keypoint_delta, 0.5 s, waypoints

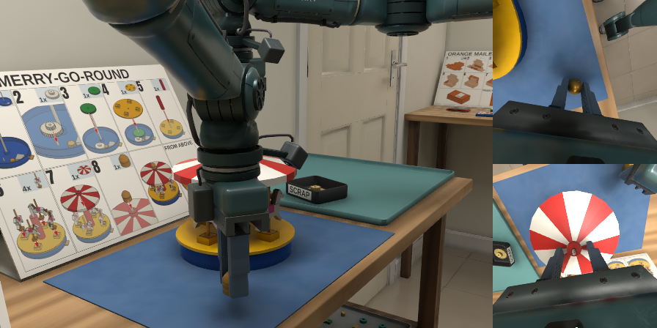R -22 136 731, 1 100 1, -59 1 -81, 44. L -17 254 540, 1 100 0, 32 0 -95, 25. Base. Camera 293, 0 22 98, 100 1 0

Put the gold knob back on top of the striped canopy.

R503473502500499500500499500 L500500500493500523508499477 B500500500
